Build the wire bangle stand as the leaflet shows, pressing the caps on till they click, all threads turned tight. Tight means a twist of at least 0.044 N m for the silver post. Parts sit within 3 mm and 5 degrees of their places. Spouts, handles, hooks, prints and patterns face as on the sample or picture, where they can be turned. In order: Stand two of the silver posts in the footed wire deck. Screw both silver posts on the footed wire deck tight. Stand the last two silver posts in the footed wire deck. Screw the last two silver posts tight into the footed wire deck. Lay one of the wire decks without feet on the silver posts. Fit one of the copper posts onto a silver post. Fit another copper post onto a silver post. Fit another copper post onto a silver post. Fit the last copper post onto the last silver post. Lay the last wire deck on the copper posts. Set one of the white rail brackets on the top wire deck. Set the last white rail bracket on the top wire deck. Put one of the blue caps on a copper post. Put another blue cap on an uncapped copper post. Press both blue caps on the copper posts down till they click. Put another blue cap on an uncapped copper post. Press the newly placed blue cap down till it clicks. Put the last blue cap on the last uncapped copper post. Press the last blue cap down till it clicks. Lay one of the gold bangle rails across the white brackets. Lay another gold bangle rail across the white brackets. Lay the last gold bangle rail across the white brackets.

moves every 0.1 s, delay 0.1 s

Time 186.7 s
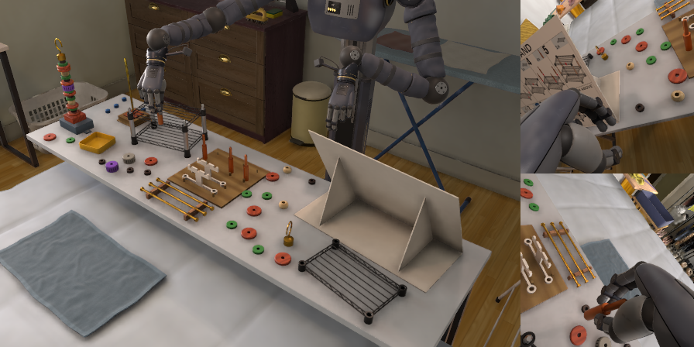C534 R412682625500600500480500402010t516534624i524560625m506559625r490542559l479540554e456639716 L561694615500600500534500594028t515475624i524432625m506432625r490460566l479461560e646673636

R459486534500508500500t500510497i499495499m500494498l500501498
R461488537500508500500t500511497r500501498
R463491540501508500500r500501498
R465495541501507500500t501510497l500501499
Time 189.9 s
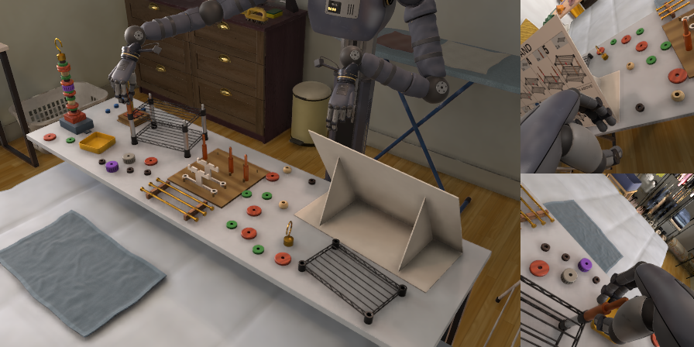C534 R383693657498600499460498408013t515533624i524561625m506561625r490543557l478541552e454638727 L561694615500600500534500594028t515475624i524432625m506432625r490460566l479461560e646673636

Rt500493500i500507500m500507500r500500502l501500502
Rm500506500r500500503l501498503
Rr500498506l501498505
Rm500502500r500499504l500499503
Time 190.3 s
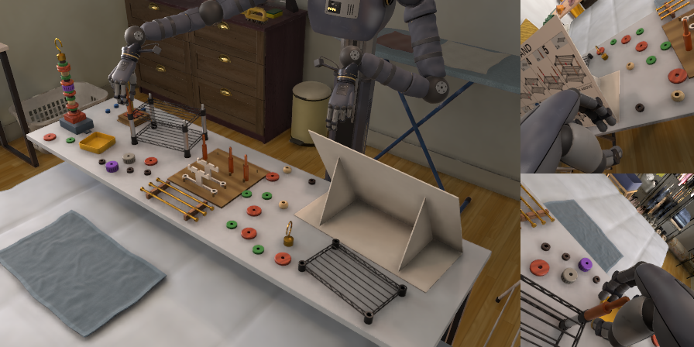C534 R383693657499600499460498408025t515527624i524567625m506567625r490543559l479540554e454638727 L561694615500600500534500594028t515475624i524432625m506432625r490460566l479461560e646673636

Rl500500503
R500497500r500500502l500500503
R500491500l500500502
R500482500l500500502
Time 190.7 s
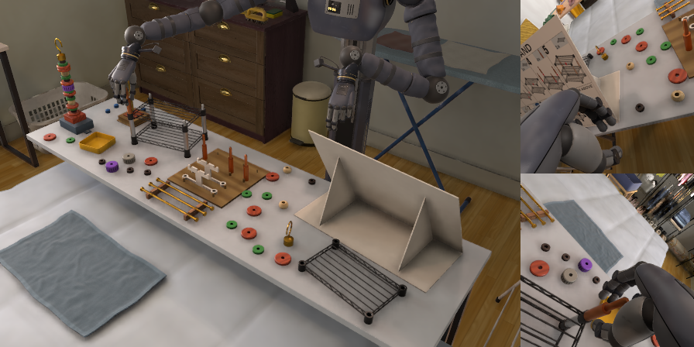C534 R383692657499600498460498408027t515526624i524568625m506568625r490541564l478539558e454638727 L561694615500600500534500594028t515475624i524432625m506432625r490460566l479461560e646673636

R500473500r500499501
R507470497r500499501
R518474491500499500500r500499501
R530481484500497500500r500500501
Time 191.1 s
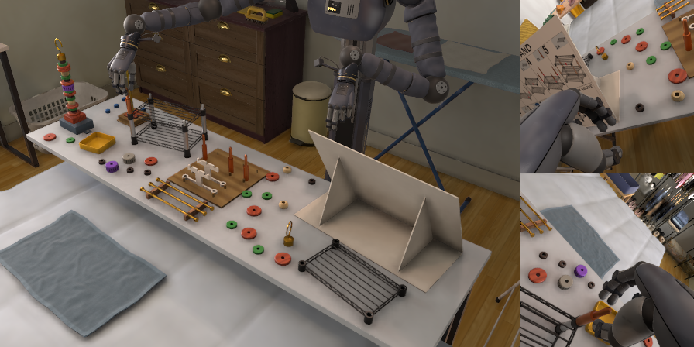C534 R386680655498600498461498408027t515526624i524568625m506568625r490540565l478539559e452635732 L561694615500600500534500594028t515475624i524432625m506432625r490460566l479461560e646673636

R541489477501496499500
R548495473501496499500e501502509
R550499472500496499500
R550502473500496499500
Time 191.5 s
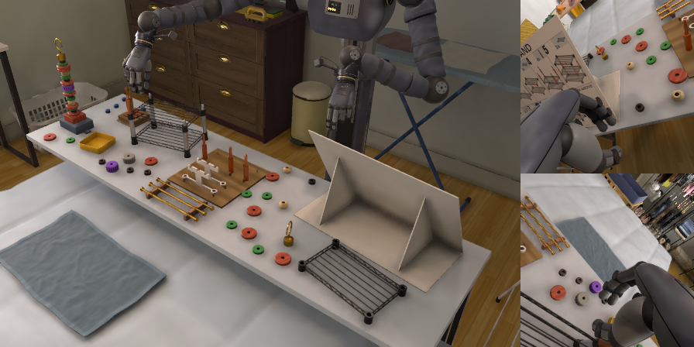C534 R405677645499600499466499406027t515526624i524568625m506568625r490541566l478539560e453636736 L561694615500600500534500594028t515475624i524432625m506432625r490460566l479461560e646673636

R550504473500496499500
R550506473500496500500
R550508473500496499500
R549510473500496499500
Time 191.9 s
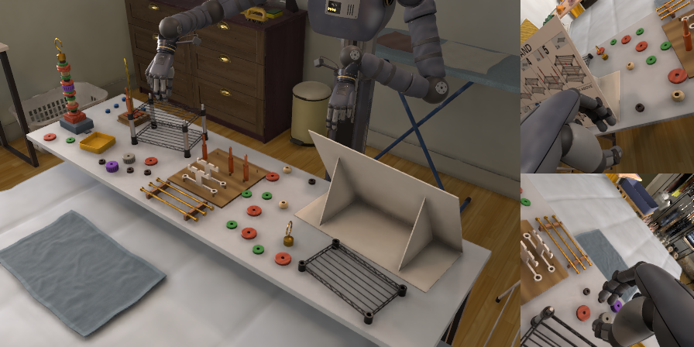C534 R426680633499600499471499404027t515526624i524568625m506568625r490541566l478539560e455641733 L561694615500600500534500594028t515475624i524432625m506432625r490460566l479461560e646673636

R549511473500496500500
R549512474500496500500
R549513474500496499500
R548515474500496499500
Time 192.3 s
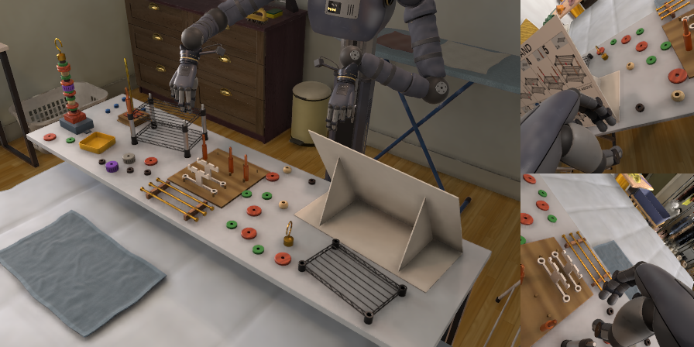C534 R447685622500600500477499403027t515526624i524568625m506568625r490541566l478539560e459647725 L561694615500600500534500594028t515475624i524432625m506432625r490460566l479461560e646673636

R547517474500496500500
R546520474500496500500
R546523475500496500500
R540527479500497500500
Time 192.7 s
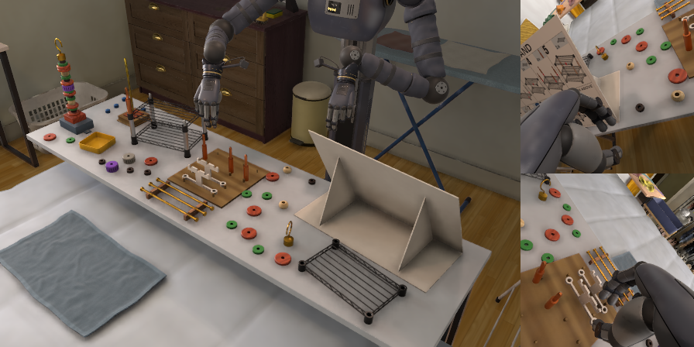C534 R467693611500600500483500401027t515526624i524568625m506568625r490541566l478539560e466654714 L561694615500600500534500594028t515475624i524432625m506432625r490460566l479461560e646673636

R529530485500498500500
R518528491
R508521497
R501512500
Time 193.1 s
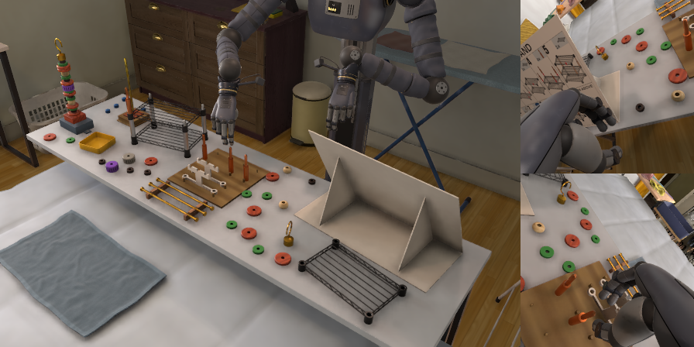C534 R476704606500600500485500401027t515526624i524568625m506568625r490541566l478539560e471659710 L561694614500600500534500594028t515475624i524432625m506432625r490460566l479461560e646673636

hold
R500501500
hold
hold
R500504500
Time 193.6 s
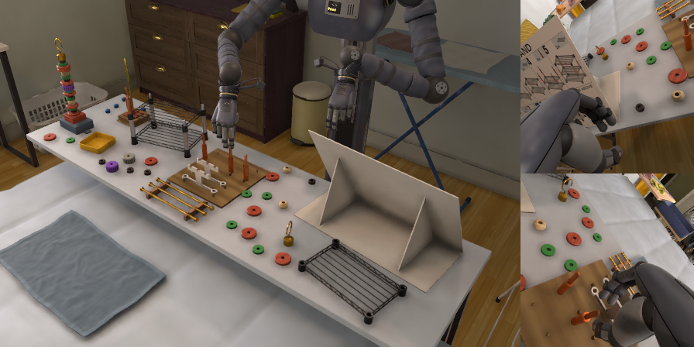C534 R476706606500600500485500401027t515526624i524568625m506568625r490541566l478539560e472660710 L561694615500600500534500594028t515475624i524432625m506432625r490460566l479461560e646673636

R499510501
R500518501
R500525500e504503499
R500528500e505504498
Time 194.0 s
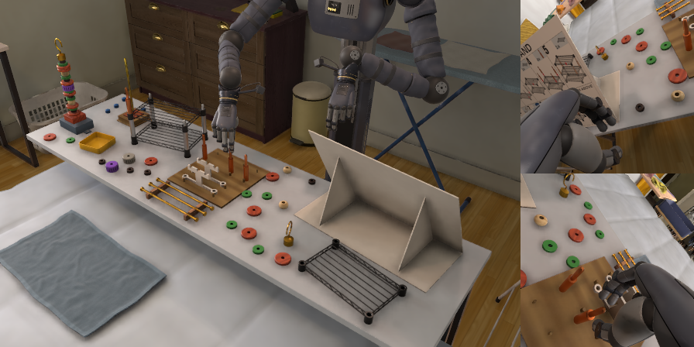C534 R476713606500600500485500401027t515526624i524568625m506568625r490541566l478539560e474661710 L561694615500600500534500594028t515475624i524432625m506432625r490460566l479461560e646673636

R500527500500500500500
R501521500
R500514500
hold
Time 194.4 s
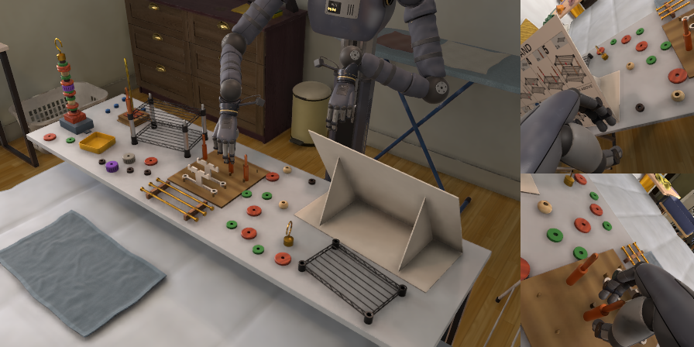C534 R476722606500600500485500401027t515526624i524568625m506568625r490541566l478539560e476663709 L561694615500600500534500594028t515475624i524432625m506432625r490460566l479461560e646673636

R500502501
hold
hold
Rt500503500i500497500m500496500
Rt500504500i500491500m500495500
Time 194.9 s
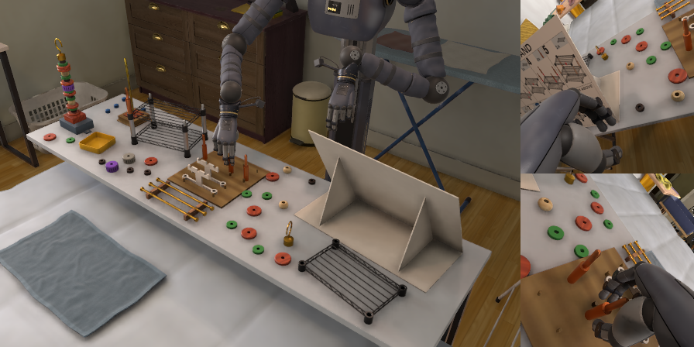C534 R476723606500600500485500401026t515526624i524568625m506568625r490541566l478539560e476663710 L561694615500600500534500594028t515475624i524432625m506432625r490460566l479461560e646673636

hold
Rt500503500i500496500m500495500
Rt500503500i500498500m500495500
hold
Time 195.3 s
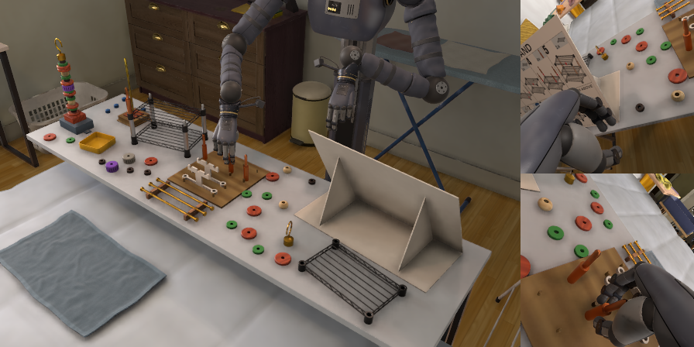C534 R476723606500600500485500401015t515530624i524560625m506561625r490541566l478539560e476663710 L561694615500600500534500594028t515475624i524432625m506432625r490460566l479461560e646673636

Rt500503500
Rt500501500
Rt500506498i499498499m500497498r500500499l501500499
Rt500506498i499497499m500496498r500500497l501500497
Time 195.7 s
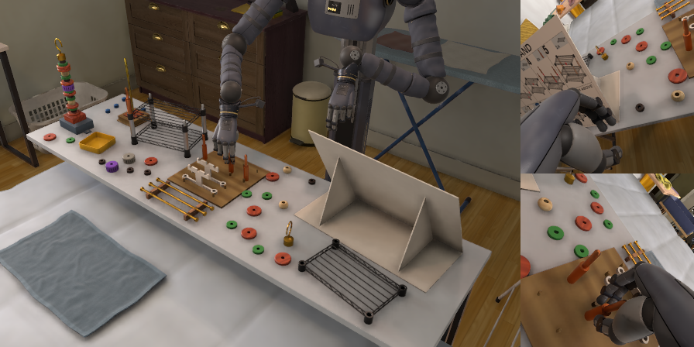C534 R476722606500600500485500401012t516532624i524559625m506560625r490541566l478539559e476663710 L561694615500600500534500594028t515475624i524432625m506432625r490460566l479461560e646673636

R500499500t500504499i499498500m500497499
R500494500t500505499i500498500m500497499r500500497
R500487500t500506498i500497499m500496498r500500497l500500498
R498476502t500507498l501500498
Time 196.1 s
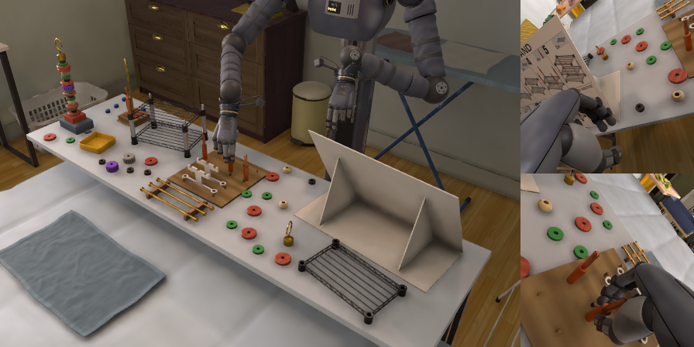C534 R476720606500600500485500401010t516533624i524558625m506559625r490540562l479539556e475663710 L561694615500600500534500594028t515475624i524432625m506432625r490460566l479461560e646673636

R494467506500499500500t500508498i499496499m500494498r500500497l501501498
R485461514500498500500t500509498r500500497l501501498
R477461523500498500500i499496499l500500498
R471464529500497499500t500510497i499495498m499494498r499501497l500500498
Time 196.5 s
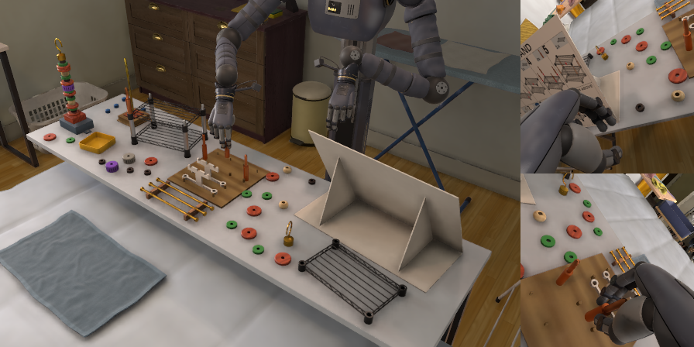C534 R470705612500600500487500401010t516533624i523558625m507559625r491540559l479540554e468657716 L561694614500600500534500594028t515475624i524432625m506432625r490460566l479461560e646673636

R469468532501497499500t500512496m499493497l500500498
R467472534501497500500t500511496
R466475534500497500500t500511497r500501499l500501499
R465477535500496500500
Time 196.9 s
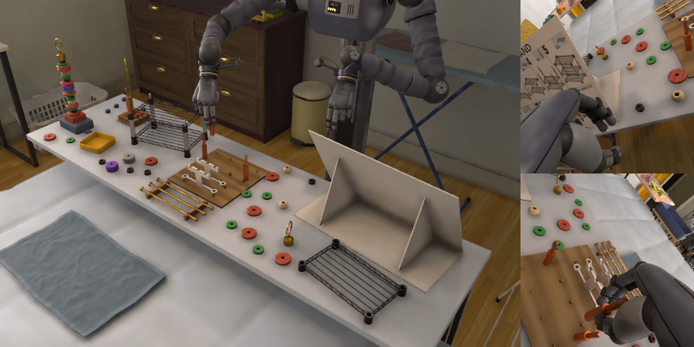C534 R456693626500600500491500400009t516534624i523557625m506558625r490541557l479540552e459648730 L561694615500600500534500594028t515475624i524432625m506432625r490460566l479461560e646673636

R464479536500496500500r500502499
R463482537500497499500t500512496l500501499
R463483537500497499500t500511496
R463484538500496500500t500510497i499496499m500494498
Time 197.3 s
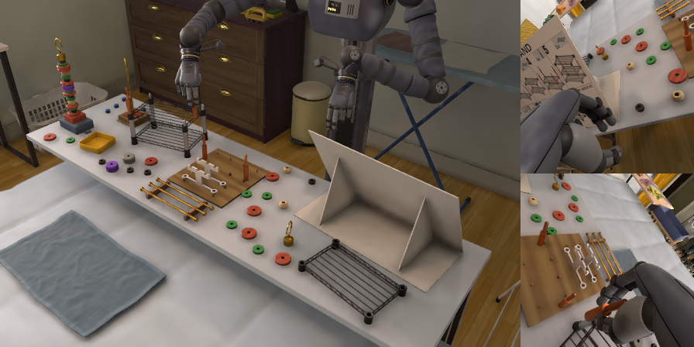C534 R440685642500600500496500400009t515534624i523557625m506558625r490543556l478542551e455639744 L561694615500600500534500594028t515475624i524432625m506432625r490460566l479461560e646673636

R463485537500496500500t500509497
R462487538501497500500t500511496m500494497
R462488538501497500500t500510497
R462490538500496500500t500509497
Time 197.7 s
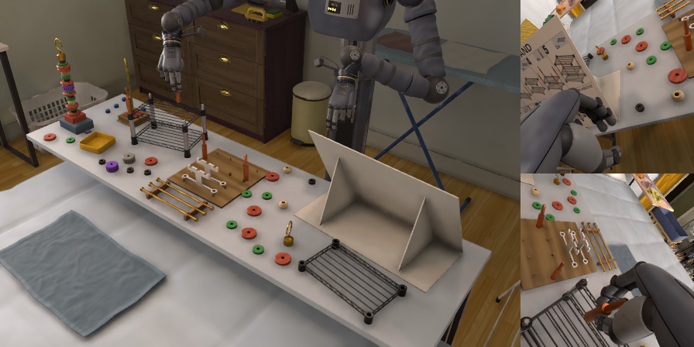C534 R426679656500600500501500400009t516534624i523558625m506559625r490543556l478542551e453632752 L561694615500600500534500594028t515475624i524432625m506432625r490460566l479461560e646673636

R462492538500496500500t500510497
R462494539500496500500t500511497i499495498m499493497
R462497539500496500500e499490506
R463501538500496500500t500512496
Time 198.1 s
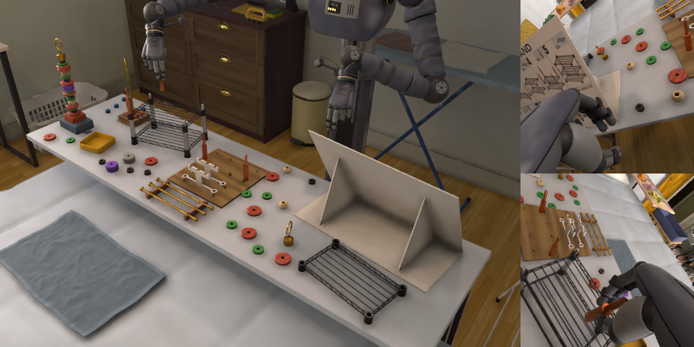C534 R408676674501600500507500400009t515534624i523557625m506558625r490543556l478542551e453625759 L561694615500600500534500594028t515475624i524432625m506432625r490460566l479461560e646673636

R465505535501497500500
R474513527501498500500
R483518517500498501500
R492518508
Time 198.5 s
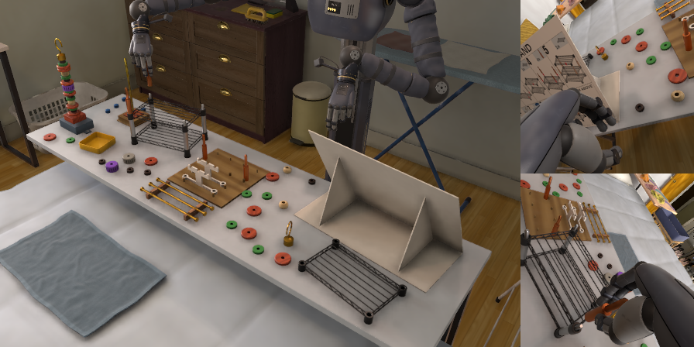C534 R396681686501600499511499401009t515534624i523557625m506558625r490543556l478542551e453627756 L561694615500600500534500594028t515475624i524432625m506432625r490460566l479461560e646673636

R498514502
R500507500501500500500
R501502500
hold
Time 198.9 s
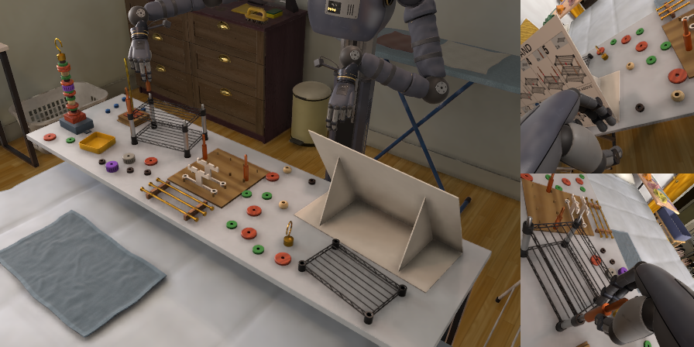C534 R396685687500600500512500401009t515534624i523557625m506558625r490543556l478542551e453629755 L561694615500600500534500594028t515475624i524432625m506432625r490460566l479461560e646673636

hold
R501503501499500500500
R501506501498500499500
R501508501498500499500
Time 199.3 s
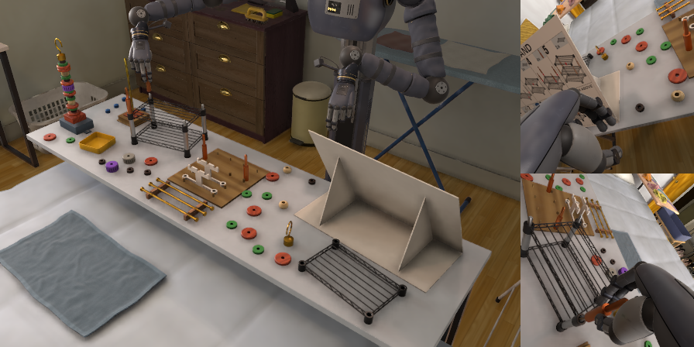C534 R396686687501600499511499401009t515534624i523557625m506558625r490543556l478542551e453629755 L561694615500600500534500594028t515475624i524432625m506432625r490460566l479461560e646673636

R501509501
R501509500
R500510500
R500510500
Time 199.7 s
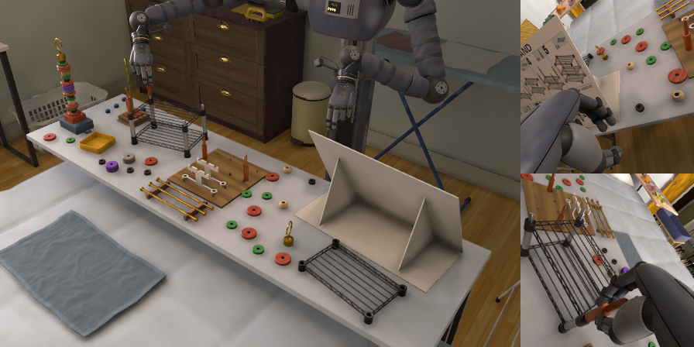C534 R396690687501600498512498401009t515534624i523557625m506558625r490543556l478542551e454631755 L561694615500600500534500594028t515475624i524432625m506432625r490460566l479461560e646673636

R500509500
R500506500
hold
hold
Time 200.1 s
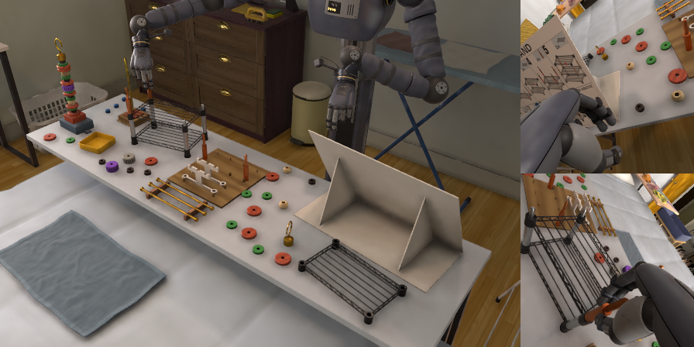C534 R396693687501600498512498401009t515534624i523557625m506558625r490543556l478542551e454632754 L561694615500600500534500594028t515475624i524432625m506432625r490460566l479461560e646673636

Rt500508498i500496499m500495498
Rt500503499i500499499m500498499
Rt500499500i500501500m500501500
Rt500498500i500502500m500502500
Rt500497500i500504500m500503500
Rt500496500i500505500m500504500
Rt500494500i500508500m500509500r500498504l500498504
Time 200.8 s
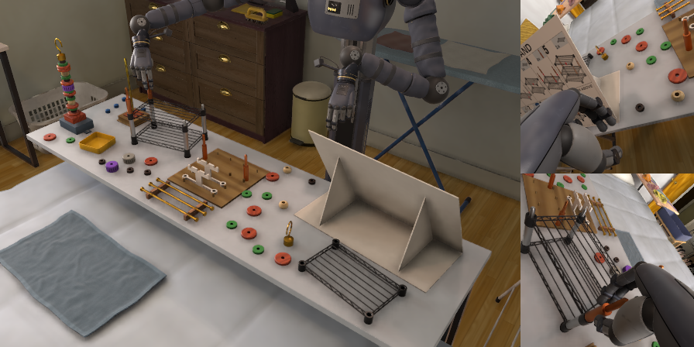C534 R396693687501600498512498401015t515531624i524560625m506561625r490543556l478542551e454632754 L561694615500600500534500594028t515475624i524432625m506432625r490460566l479461560e646673636

Rm500507500r500499504l500499503
Rr500498507l501498506
Rr500500504l501499503
R500499500m501500500r500500504l500500502
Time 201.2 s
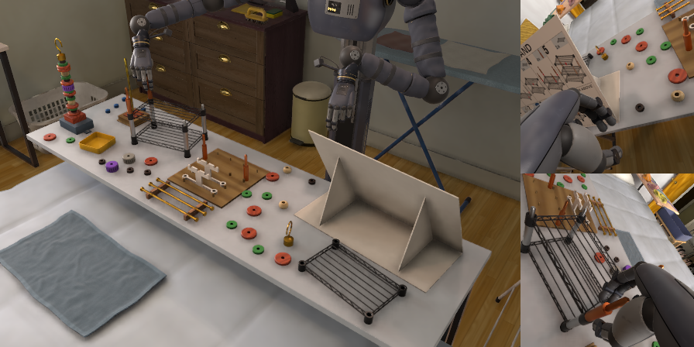C534 R396693687501600498512498401027t515526624i524567625m506569625r490541561l478540555e454632754 L561694615500600500534500594028t515475624i524432625m506432625r490460566l479461560e646673636

R500494500r500500502l500500502
R500487500r500500502l501499502
R500477500l501499503
R501469499r500499501
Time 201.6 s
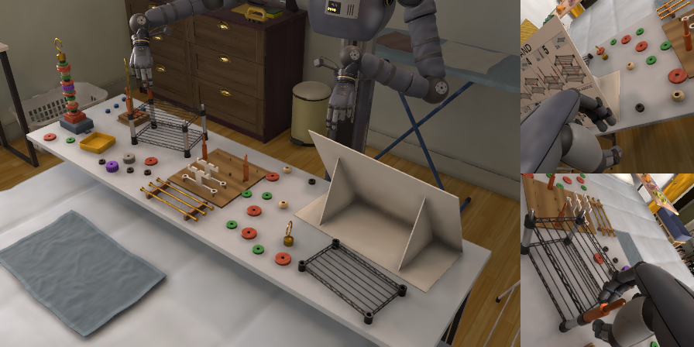C534 R396689687501600498511498401027t515526624i524568625m507569625r490541564l479539558e454630755 L561694615500600500534500594028t515475624i524432625m506432625r490460566l479461560e646673636

R504468497r500499501
R509473492r500499501
R519481482e499488508
R528487471
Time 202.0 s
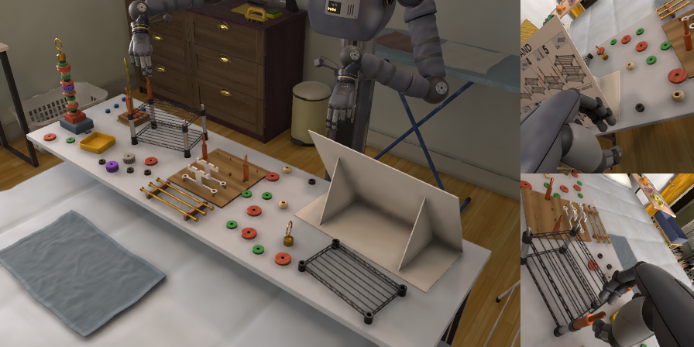C534 R399677685501600498511498401027t515526624i524568625m507569625r490540566l479539559e453625758 L561694615500600500534500594028t515475624i524432625m506432625r490460566l479461560e646673636

R535492464
R539496462
R539500461500500500500
R539503461
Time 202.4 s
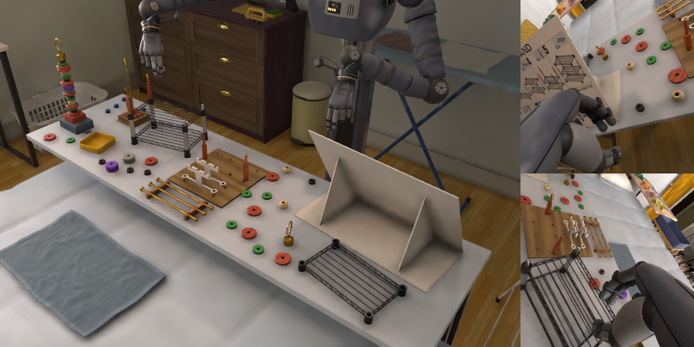C534 R414674670501600498511498401027t515526624i524568625m507569625r490540566l479539559e453625757 L561694615500600500534500594028t515475624i524432625m506432625r490460566l479461560e646673636

R539504461
R539505461
R539506461500500500500
R539507461
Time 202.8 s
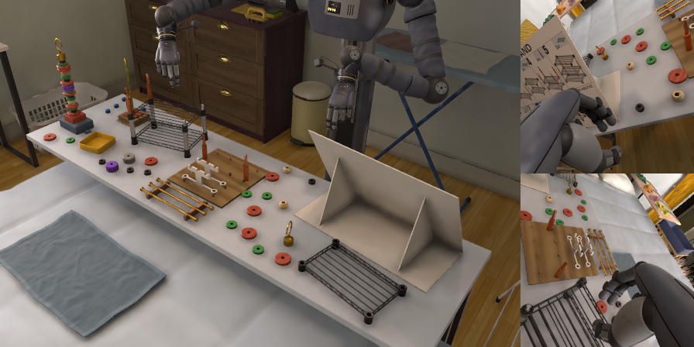C534 R430676653501600499511498401027t515526624i524568625m507569625r490540566l479539560e453632749 L561694615500600500534500594028t515475624i524432625m506432625r490460566l479461560e646673636

R538508461
R538509462
R538510462
R538510462
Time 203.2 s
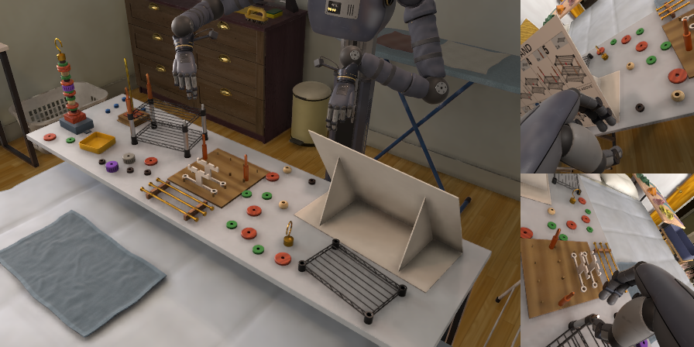C534 R444679639501600499511499401027t515526624i524568625m507569625r490540566l479539560e454638740 L561694615500600500534500594028t515475624i524432625m506432625r490460566l479461560e646673636

R538511462500500501500e508514465
R538512462
R538514462
R538515463501501500500
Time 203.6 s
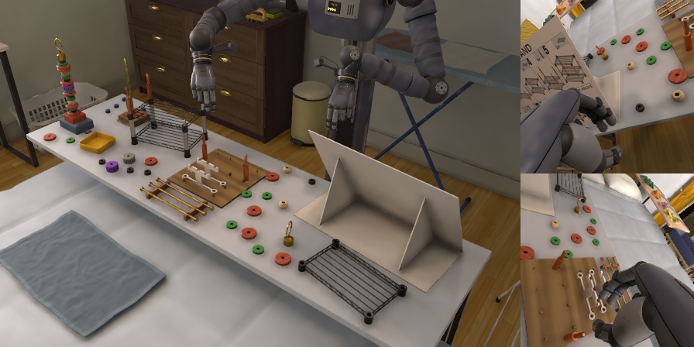C534 R463685620500600499511499401027t515526624i524568625m507569625r490540566l479539560e459647721 L561694615500600500534500594028t515475624i524432625m506432625r490460566l479461560e646673636

R537516463
R537518464500500500500
R536521465
R533523467
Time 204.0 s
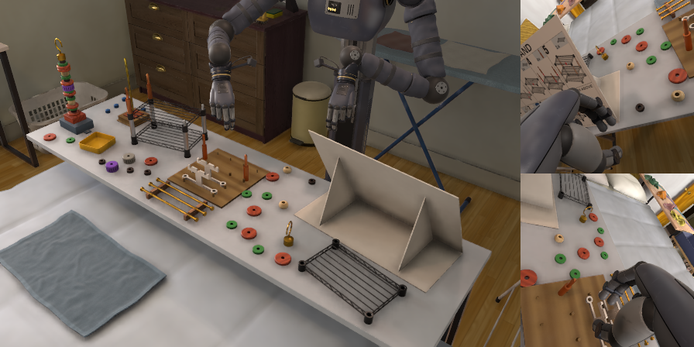C534 R478692604500600500511500401027t515526624i524568625m507569625r490540566l479539560e468653705 L561694614500600500534500594028t515475624i524432625m506432625r490460566l479461560e646673636

R526526474
R518526483
R509522492
R502515498
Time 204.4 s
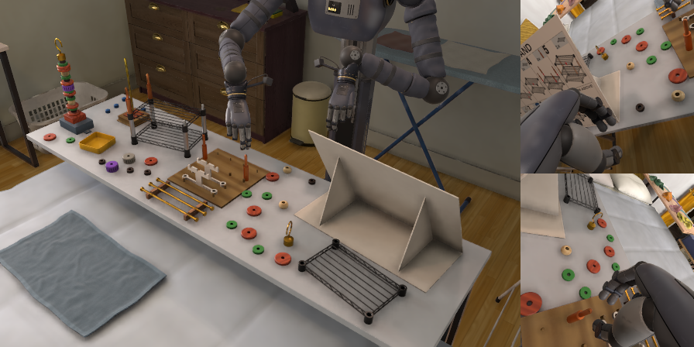C534 R488703594500600500511500401027t515526624i524568625m507569625r490540566l479539560e476656697 L561694614500600500534500594028t515475624i524432625m506432625r490460566l479461560e646673636

R500508501
hold
R500500500
hold
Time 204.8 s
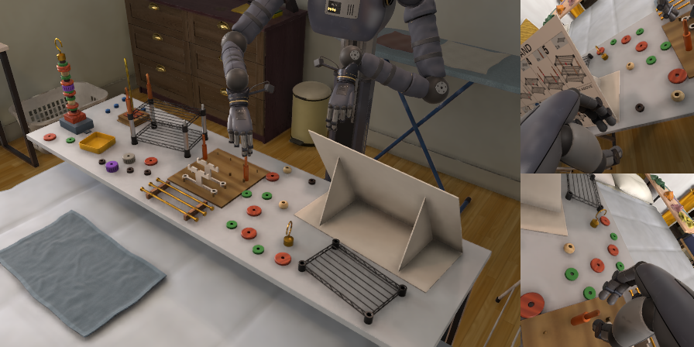C534 R489706594500600500511500401027t515526624i524568625m507569625r490540566l479539560e477657698 L561694615500600500534500594028t515475624i524432625m506432625r490460566l479461560e646673636

hold
R500504500
R500509501500500501500
R500518501
R499524500
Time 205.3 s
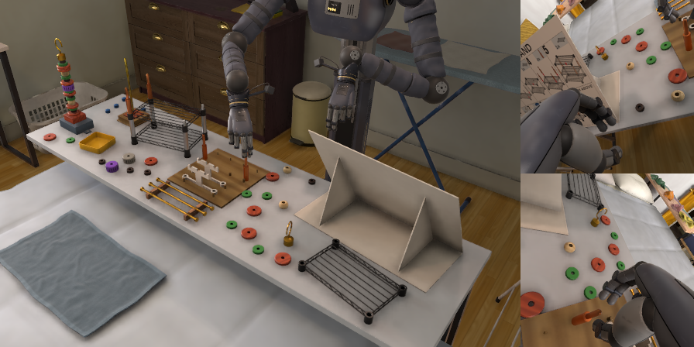C534 R489709595500600500511500401027t515526624i524568625m507569625r490540566l479539560e478658698 L561694615500600500534500594028t515475624i524432625m506432625r490460566l479461560e646673636

R500528500
R501527500
R500521501
R500513500500500500500
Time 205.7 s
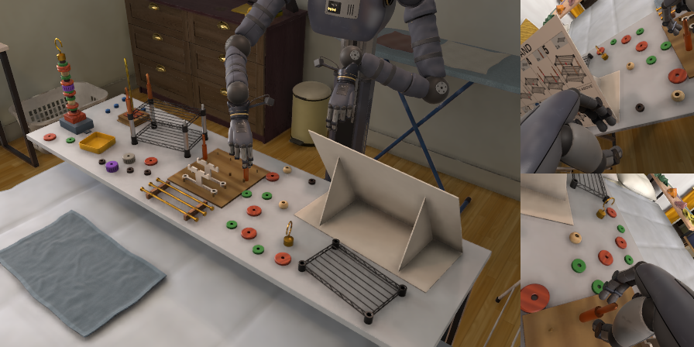C534 R488720594500600500511500401027t515526624i524568625m507569625r490540566l479539560e481661697 L561694614500600500534500594028t515475624i524432625m506432625r490460566l479461560e646673636

R500506500
R500502500
hold
hold
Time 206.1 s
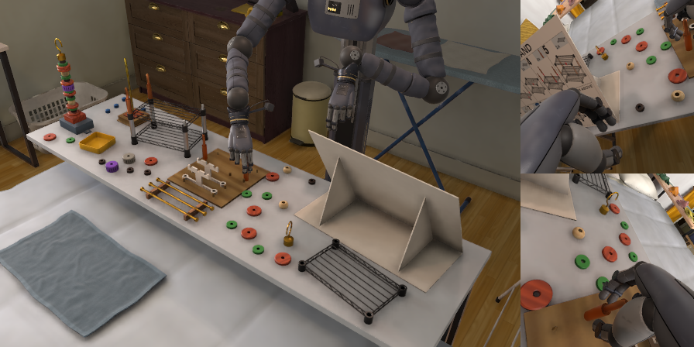C534 R488722594500600500511500401027t515526624i524568625m507569625r490540566l479539560e482661697 L561694615500600500534500594028t515475624i524432625m506432625r490460566l479461560e646673636

Rt500502500i500498500m500496500
Rt500509500i500492500m500495500
hold
Rt500503500i500496500m500495500
Rt500502500i500497500m500495500
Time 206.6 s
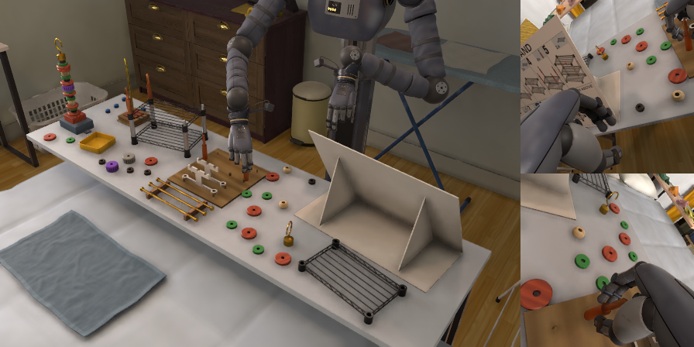C534 R488722595500600500511500401014t515533624i524561625m507563625r490540566l479539560e482661697 L561694615500600500534500594028t515475624i524432625m506432625r490460566l479461560e646673636

Rt500499500i499500500m500499500
Rt501505499i499497500m499499499r500500498l500501499
Rt501509498i499496499m499498498r500500497l501500497
R500499500t501507498i500497499m500498499
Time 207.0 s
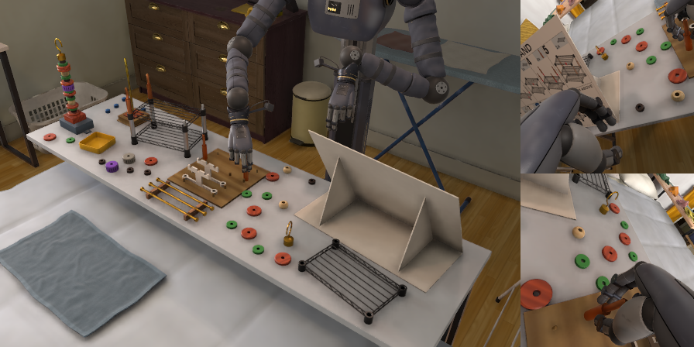C534 R488722595500600500511500401011t515534624i523560625m506561624r490540564l479539558e482661697 L561694615500600500534500594028t515475624i524432625m506432625r490460566l479461560e646673636

R500494500t500505499i500497499r500500497l501500497
R500487500t500505499i500496499m500498500r500500497l500500497
R497475502t500506498i499495498m500497499
R493465506t501507498r500500497l500500498e483489507
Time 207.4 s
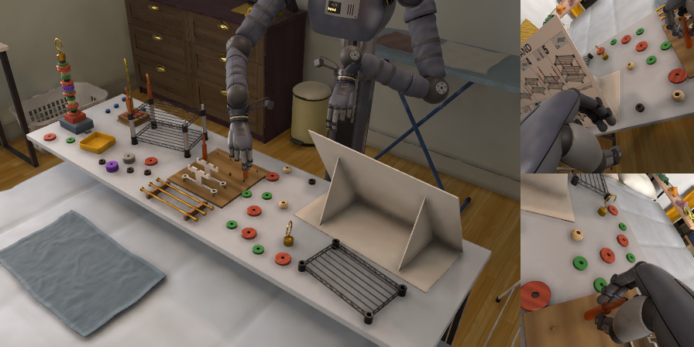C534 R488717595500600500511500401010t515534624i524560625m506561625r490540561l479539555e480660698 L561694614500600500534500594028t515475624i524432625m506432625r490460566l479461560e646673636

R484458512t501508498i499495499m500496499l500501498
R475457518i499495499r500501497l500501498
R469460524t501510497i499494498m500495498l500501498
R465464526t501511497i499493498
